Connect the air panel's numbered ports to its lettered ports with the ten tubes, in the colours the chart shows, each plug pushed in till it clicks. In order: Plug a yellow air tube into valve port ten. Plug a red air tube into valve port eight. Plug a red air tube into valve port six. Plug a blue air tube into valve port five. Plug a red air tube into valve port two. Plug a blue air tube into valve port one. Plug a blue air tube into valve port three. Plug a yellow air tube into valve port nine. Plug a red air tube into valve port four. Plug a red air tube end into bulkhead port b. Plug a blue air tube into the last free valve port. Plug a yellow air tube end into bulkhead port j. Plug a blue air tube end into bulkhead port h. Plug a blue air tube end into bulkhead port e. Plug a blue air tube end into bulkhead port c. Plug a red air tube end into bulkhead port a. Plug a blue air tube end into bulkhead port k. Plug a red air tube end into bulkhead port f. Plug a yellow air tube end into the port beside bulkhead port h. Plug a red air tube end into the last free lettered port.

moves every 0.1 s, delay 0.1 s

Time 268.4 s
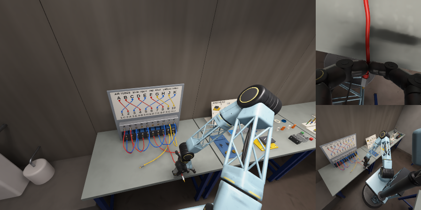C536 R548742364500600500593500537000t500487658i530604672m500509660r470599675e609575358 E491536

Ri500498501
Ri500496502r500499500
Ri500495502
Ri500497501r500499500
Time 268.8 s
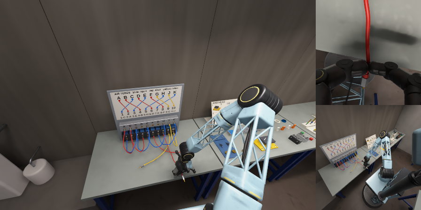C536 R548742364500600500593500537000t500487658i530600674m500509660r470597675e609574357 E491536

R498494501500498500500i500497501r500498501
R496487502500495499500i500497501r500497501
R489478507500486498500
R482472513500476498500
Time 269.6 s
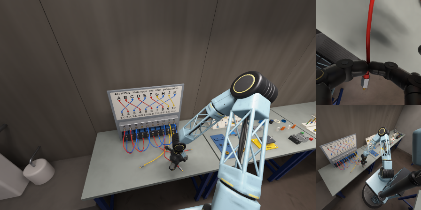C536 R537725372505600502560495580000t500487658i530595676m500509660r470594676e595559355 E491536

R473476520502463498500e486489497
R474478520503462498500e489492497
R476480521503463498500e493494497
R477481521503463498500e497497498
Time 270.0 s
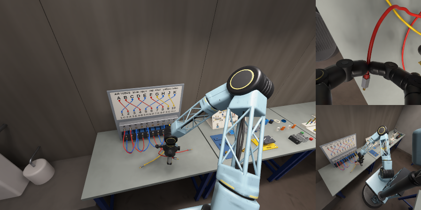C536 R525715381505599509508491599000t500488658i530595676m500509660r470594676e588554353 E491536

R478483522504463499500e501499499
R479484523504463500500e504501499
R481486523504463500500t500517489e508504500
R482488524504464500500e515511503
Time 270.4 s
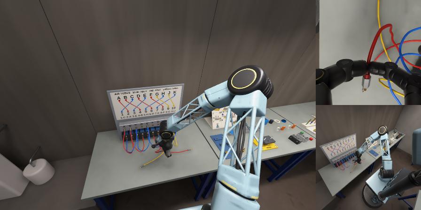C536 R516708391500599515454487588000t500488658i530595676m500509660r470594676e588554353 E491536

R483490523503466501500e522518505
R485491524503467502500m500473481e522519505
R486492523503468502500e520519505
R487493523503469502500e520522507
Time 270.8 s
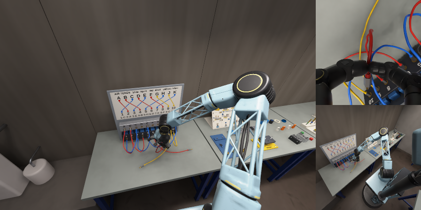C536 R509704401490598517417483554000t500488658i530595676m500509660r470594676e595560354 E491536

R487494523503470502500t500517488e520526509
R487495526502471502500e519531511
R486497527502472502500e515536514
R485499530502472503500e513540516
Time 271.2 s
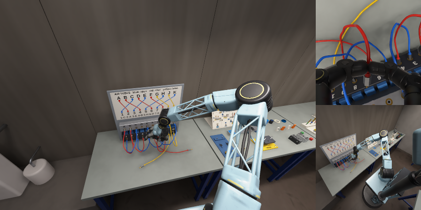C536 R502701412481597513403479512000t500488658i530595676m500508660r470594676e603571359 E491536

R485502536501474503500e507544520
R486505538501478502500e500543521
R490507530501487501500
R494506517501495501500
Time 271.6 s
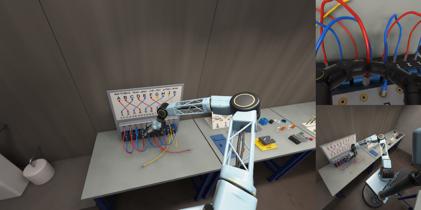C536 R496703426474596505406476477000t500488658i530595676m500508660r470594676e606590366 E491536

R498503507
R500501502501500500500
hold
hold
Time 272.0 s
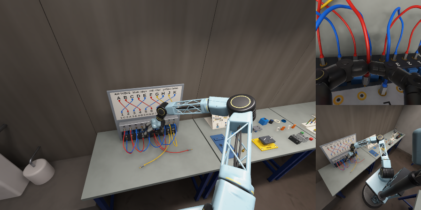C536 R495704429473596505406476475000t500488658i530595676m500508660r470594676e605594369 E491536

hold
hold
R500498504501500500500
R501497509502500501500
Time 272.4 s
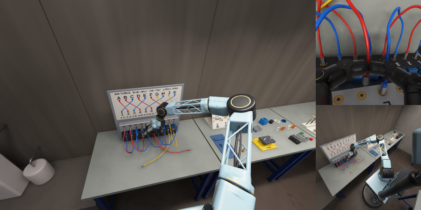C536 R495704429473596506406476475000t500488658i530595676m500508660r470594676e605593369 E491536

R502496512503501501500
R502497512
R499500510
R497504508501500500500
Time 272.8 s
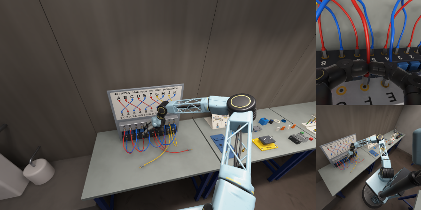C536 R496703434473596509406475475000t500488658i530595676m500508660r470594676e605593369 E491536

R498504507
R499502505e499507503
R500503504499500500500e500509503
R500506503498500500500
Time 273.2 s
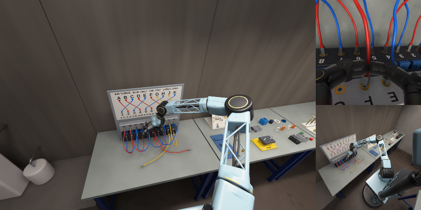C536 R495704437473596509406476475000t500488658i530595676m500508660r470594676e603595371 E491536

hold
hold
hold
R499499504
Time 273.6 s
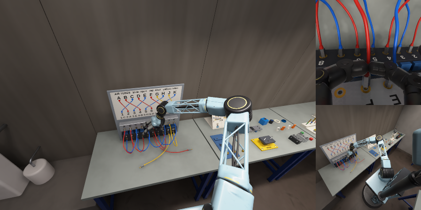C536 R495705437473596508406475475000t500488658i530595676m500508660r470594676e603597371 E491536

R499499508
R498498510
R498499511
R497499512
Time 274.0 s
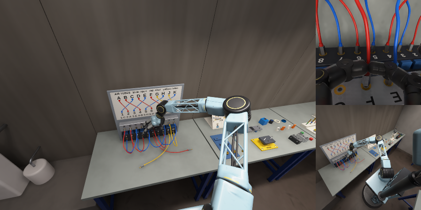C536 R495705439473596508406475475000t500488658i530595676m500508660r470594676e602597372 E491536

R497500513
R498500512
R499500510
Rt500516489m500476483r500501500
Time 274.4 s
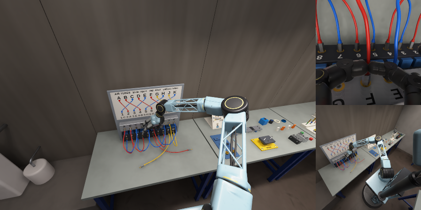C536 R494705442473596507406475475000t500488658i530595676m500508660r470594676e601598373 E491536

Ri500501499r500502499
Ri500502499m500475483r500502499
Rt500517489m500475482
R499501509
R500501505t500511492i500508496m500482488r500508496
R501501501t500499497i500520489m500498496r500517491
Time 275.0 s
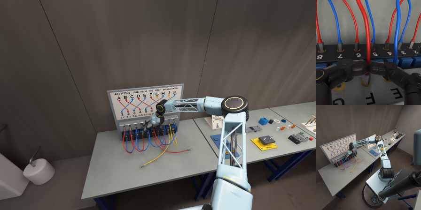C536 R494705442473596508406475475000t500488658i530596675m500509660r470596676e601598373 E491536

R501500499t500491500i500521487m500510500r500522487
R501501499t500490500i500519487m500512500r500518487e503504500
R501501498t500491501i500512490m500512502r500511491e503504500
R501500497t500496501m500506501
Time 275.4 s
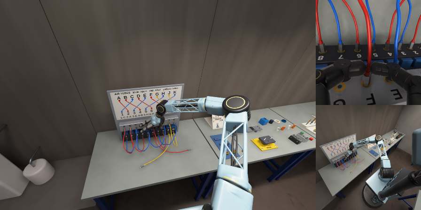C536 R495705440473596508406475475010t500482657i530617663m500515659r470618663e602598372 E491536

R500499498m500501500r500509492
Ri500504496m500499500
Rr500505496
Ri500505496r500503497
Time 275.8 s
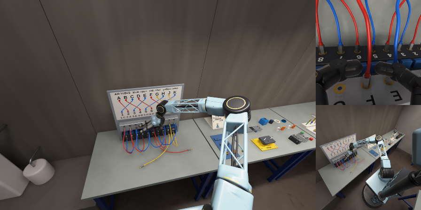C536 R495705439473596508406475475020t500478658i530621661m500521660r470623659e602598372 E491536

R500498499i500505496r500501499
R500493497499499500500r500501499
R500487493499496499500i500501499
R496482484500488498500
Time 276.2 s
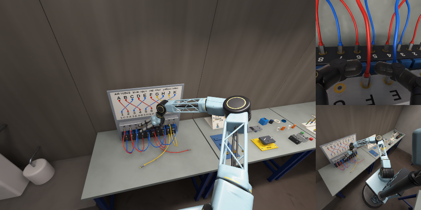C536 R495704439473596507406475475019t500478658i530625657m500520660r470625657e603597371 E491536

R491480475500479497500
R487486470500471496500e496503503
R485495470500467495500e491508507
R484504470500465494500e486510510
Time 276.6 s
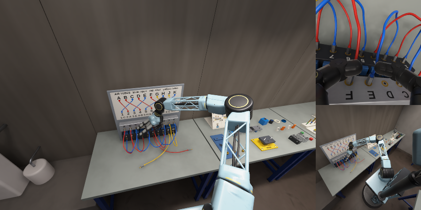C536 R492697429475597500416479449019t500478658i530624658m500520660r470625657e602595371 E491536

R483508470501465495500e483509511
R485512469502465495500e484509510
R488515469503465495500e485508509
R490518468503465495500e487508508
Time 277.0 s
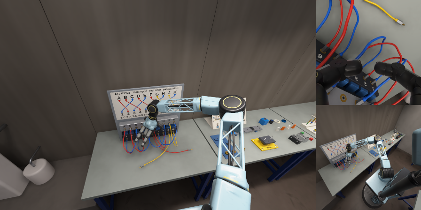C536 R485699416485599492452485414019t500478658i530624658m500520660r470625657e596598375 E491536

R491520467503466496500e486508508
R492523467504466497500e488508507
R494524466504466497500e489507506
R495526465505466498500e489510506
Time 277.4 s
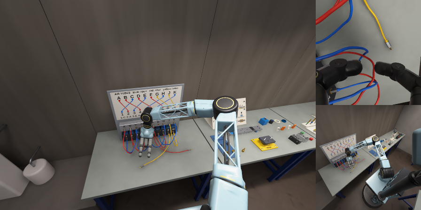C536 R482708402495600492501492400019t500478658i530624658m500520660r470625657e591602378 E491536

R496527466505467499500e492510505
R497525470504470499500e493509505
R498520475503475500500e493509504
R499515482502483500500e498504502
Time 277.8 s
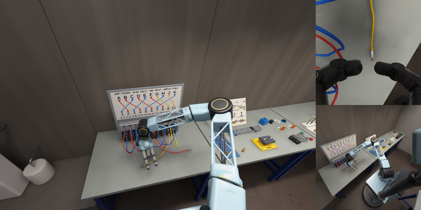C536 R480719389500600498548498412019t500478658i530624658m500520660r470625657e587606380 E491536

R500509488502490500500e499502501
R500504494501495500500
hold
hold
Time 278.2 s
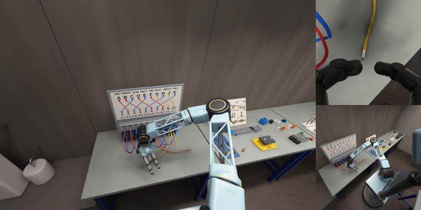C536 R480724383500600501564501423019t500478658i530624658m500520660r470625657e586607381 E491536

hold
R501505500500502500500
R503512500500505500500
R504522500499508500500e501515503
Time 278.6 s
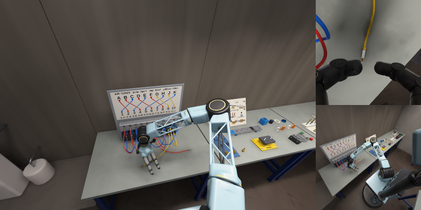C536 R480725383500600501562501422019t500478658i530624658m500520660r470625657e586608381 E491536

R505530500500510500500e501521504
R506536499500510500500e500523504
R505537499500508500500e498524504
R501533503e496522504
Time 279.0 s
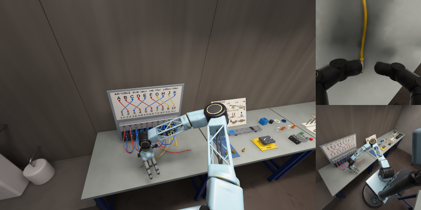C536 R482739383500600500551500414019t500478658i530624658m500520660r470625657e586616383 E491536

R497528506e494520504
R496521507
R496516507
R497511505
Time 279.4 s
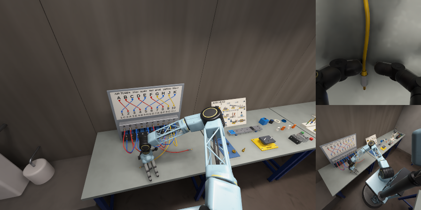C536 R482750385500600500549500413019t500478658i530624658m500520660r470625657e583624384 E491536

R499507502
hold
R501502500
hold
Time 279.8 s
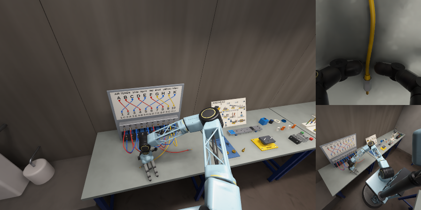C536 R481752386500600500549500413018t500478658i530624658m500520659r470625657e582626385 E491536

Rm500500501
Rt500501500i500501499m500499501
Rt500504500m500496500
hold
Rt500504500m500496500
Rt500503501m500496501
Rt500503501m500496501
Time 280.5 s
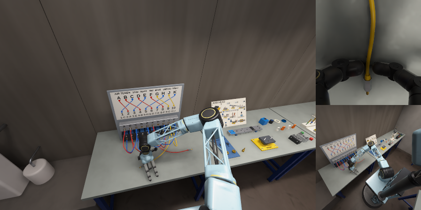C536 R481752386500600500549500413011t500482657i530623658m500516659r470625657e582626385 E491536

Rt500503501m500496501
Rt500504500m500496500
Rt500504500m500495500
Rt500504500
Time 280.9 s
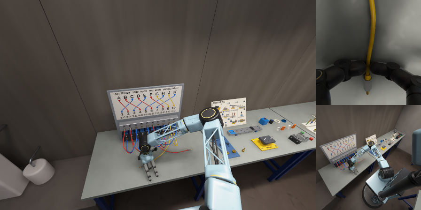C536 R481752386500600500549500413004t500485658i530623659m500512660r470625657e582626385 E491536

Rt500504500m500495500
Rt500500499m500499500
Rt500506496i500499500m500489494r500497503
Rt500512492i500497503m500480487r500493506
Rt500517489i500493506m500474481r500493506
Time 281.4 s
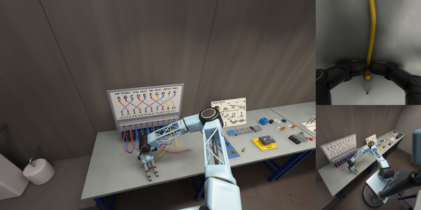C536 R481752386500600500549500413001t500486658i530622659m500510660r470625657e582626385 E491536

Ri500491507m500476483r500492506
Rt500516490i500490508r500492506
Rt500515491m500477484r500492506
Rr500492506
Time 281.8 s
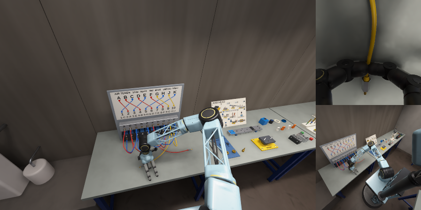C536 R481752386501600499549499413000t500489656i530619662m500507658r470619662e581626385 E491536

Ri500490508
R500500501t500515490m500476483r500492506
R500498501
R500493501i500492506r500492505e507498498
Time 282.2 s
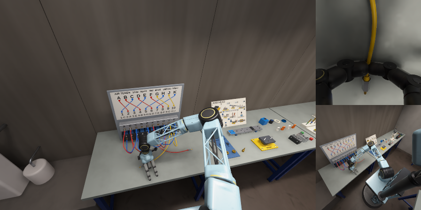C536 R481751386501600498549498413000t500489657i530616664m500507658r470616664e581626385 E491536

R500489501i500493505r500492505e506493498
R500485500i500495503r500492505e505489498
R500482500i500498501r500492505e503488498
R500484500i500499501r500492505e504490498
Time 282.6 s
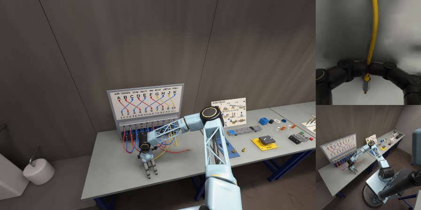C536 R481747386500600500549500413000t500489656i530608670m500507658r470607670e583623384 E491536

R500487500i500496502
R500493500i500496502
R500497500i500498501r500499500
Ri500497501
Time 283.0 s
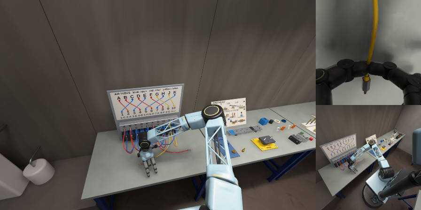C536 R481742386500600500549500413000t500489656i530604673m500507658r470599675e584620384 E491536

R500500500i500496502
Rr500498501
R500499500i500496502r500497501
R500493500
R500484500r500497501
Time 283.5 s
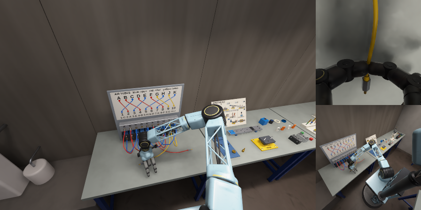C536 R481742386500600500549500413000t500489656i530599675m500507658r470596676e584620384 E491536

R500469500i500498501e507480495
R501455501500501500500e509475493
R505448505499507500500e514470490
R511448513498514500500i500499500e517471488
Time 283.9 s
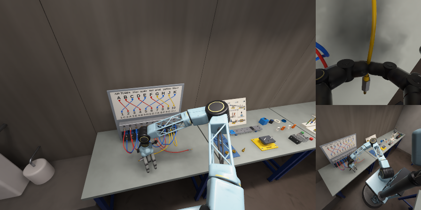C536 R481727387500600500547500412000t500489656i530597676m500507658r470595676e586612382 E491536

R519458524496523501500
R526467532494530501500i500499500
R528475534494534502500i500499500e526491486
R527478533495535502500m500475482e526493486
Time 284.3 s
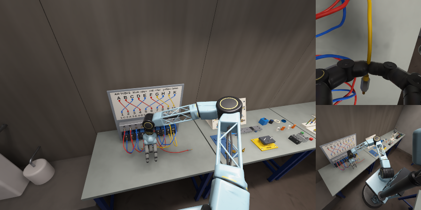C536 R490710397498600495513495401000t500489657i530595676m500507659r470595676e595601376 E491536

R525482530495535503500t500516490e525494486
R524485527495535503500e522494487
R521489524496535504500e521495487
R518491520497535504500m500474481e519494487
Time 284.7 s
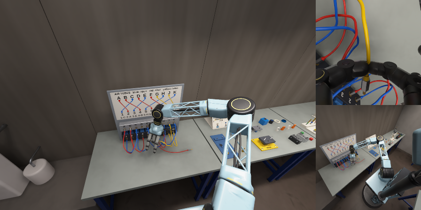C536 R500702409490599491461488409000t500489657i530595676m500508660r470595676e606598370 E491536

R517493518497535504500e519493486
R514496516498534505500e517492486
R513499518499534506500e515492487
R511501521500533506500e512494490
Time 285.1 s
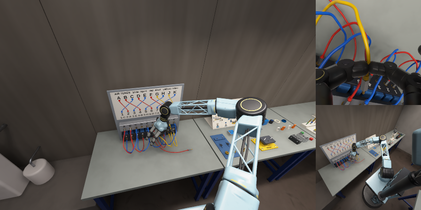C536 R506700417479598496422481440000t500489657i530595676m500508660r470595676e614595364 E491536

R507506528500528505500e504499497
R503510532500522503500e496504504
R500510527500513502500
R499507517
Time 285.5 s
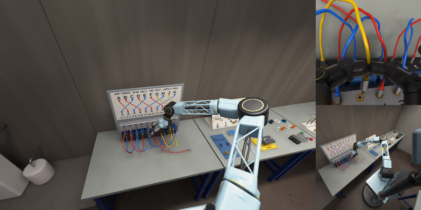C536 R509703429474596504406475475000t500489657i530595676m500508660r470595676e616595363 E491536

R499504507
hold
R499500500501500500500
R500499500501500500500
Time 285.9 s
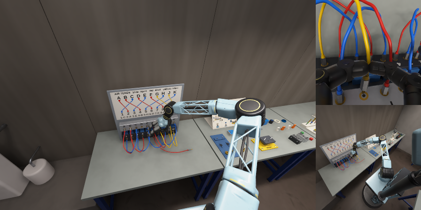C536 R508704432473596505406475476000t500489657i530595676m500508660r470595676e614597365 E491536

hold
hold
R498501503
R496502506
R496502508
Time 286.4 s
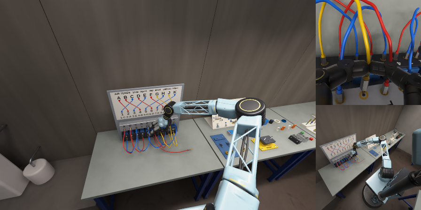C536 R508704433473596506406475476000t500489657i530595676m500508660r470595676e614596365 E491536

R496502508
R497503508
R496505507
R497504507
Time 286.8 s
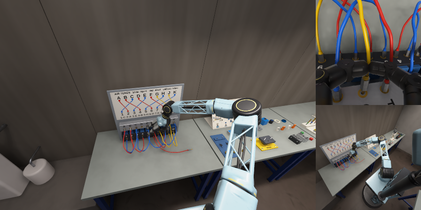C536 R506705436473596505406475476000t500489657i530595676m500508660r470595676e611598367 E491536

R499502506
R503499505
R506497504e504503499
Re503502499
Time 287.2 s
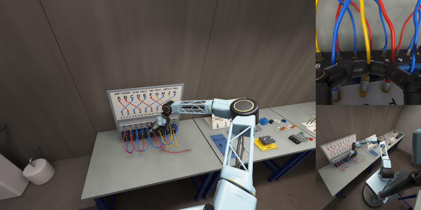C536 R506706438473596505406475475000t500489657i530595676m500508660r470596676e610599368 E491536

R503499502
hold
hold
R501500502
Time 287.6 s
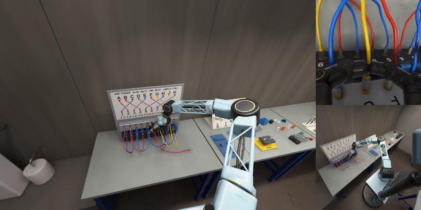C536 R507705439473596506406475476000t500489657i530595676m500508660r470595676e611600368 E491536

hold
hold
hold
hold
R500500504
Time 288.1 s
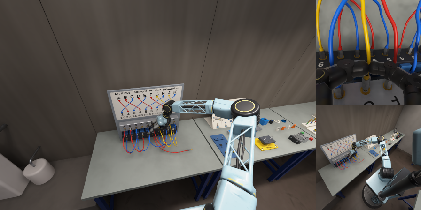C536 R507706439473596506406475476000t500489657i530595676m500508660r470595676e611600368 E491536

R499500507
R498500510
R498500512
R499500512
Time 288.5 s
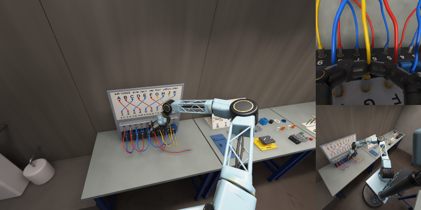C536 R506705441473596505406475476000t500489657i530595676m500508660r470595676e610600369 E491536

R498501513
R498501513
R499500511
hold
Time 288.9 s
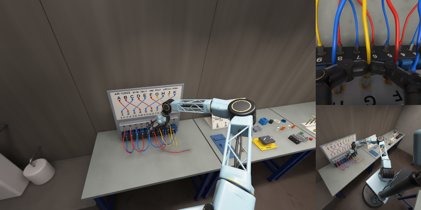C536 R506705444473596506406475476000t500489657i530595676m500508660r470595676e609601370 E491536

hold
R500501505t500514491i500503499m500476482r500502499
R501501501t500504496i500514493m500489491r500506497
R502501499t500493500i500519489m500505498r500517490e503502499
R502500497t500489501i500521487m500511500r500519489e504503499
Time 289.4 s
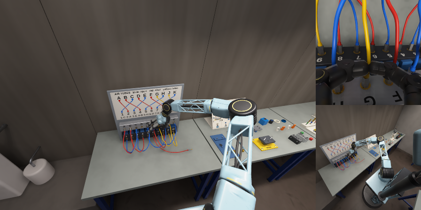C536 R506705443473596506406475476000t500489657i530599674m500509661r470597675e609600369 E491536

R502500498t500488502i500518487m500512500r500516489
R502501498t500488502i500512490r500513490
R502501498t500490502m500503500r500511492
Rt500491502r500506495
